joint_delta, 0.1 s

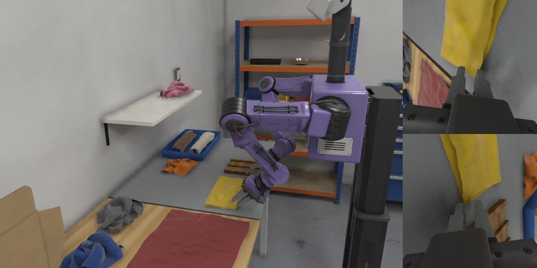R joints 90 33 34 134 -151 -94 77, 370 -140 34, 72 7 -69, 70 -8 71, 18. L joints 99 15 27 132 -143 -91 91, 382 119 34, 72 -8 -69, -70 -7 -71, 18. Torso joints 805. Base. Camera 148 1323 732, 28 -90 -32, -96 -29 -3

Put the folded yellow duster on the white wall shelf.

R518511503531522494492500 L523510502538513500495500 B500500500
